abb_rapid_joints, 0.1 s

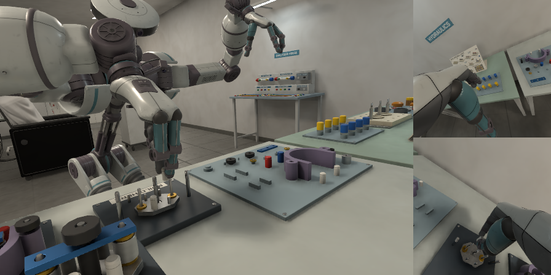R joints 147 78 -109 131 -120 79 -104, 633 -372 95, 1 0 -100, 93 -36 1, 0, tips 21 43 152, 24 71 155, 9 56 78. L joints 123 79 -43 126 90 -102 44, 539 380 347, 0 0 -100, -100 0 0, 119, tips 22 14 152, 30 -130 154, 6 -130 154. Torso joints 335. Camera 941 -677 241, -55 80 -23, 83 55 -7
T_ROB_R: MoveAbsJ [146.7,78.4,-108.7,130.6,-120.0,79.5,-104.0], vmax, fine, tool0;
T_ROB_R: g_MoveTo 0.0;
T_ROB_R: Set_thumb [21.3,43.3,152.2];
T_ROB_R: Set_index [24.2,70.9,154.8];
T_ROB_R: Set_middle [9.0,56.2,78.2];
T_ROB_L: MoveAbsJ [122.7,78.6,-43.2,125.6,89.6,-101.7,44.0], vmax, fine, tool0;
T_ROB_L: g_MoveTo 119.0;
T_ROB_L: Set_thumb [21.5,13.6,151.9];
T_ROB_L: Set_index [29.9,-129.6,153.6];
T_ROB_L: Set_middle [5.8,-130.1,154.5];
Set_torso [335.0];

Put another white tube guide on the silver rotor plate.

T_ROB_R: MoveAbsJ [146.3,78.5,-108.9,131.5,-122.2,79.4,-103.1], vmax, fine, tool0;
T_ROB_R: Set_thumb [22.2,49.8,150.6];
T_ROB_R: Set_index [25.3,63.4,152.4];
T_ROB_R: Set_middle [9.0,56.2,78.1];
